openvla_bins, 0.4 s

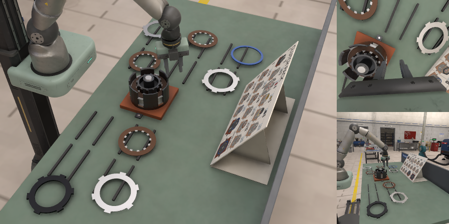R 20 -157 1594, 7 68 73, 99 -15 4, 38. Base. Camera 1178, -1 -69 -73

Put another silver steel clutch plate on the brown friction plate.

185 128 169 128 127 138 88 128 128 128
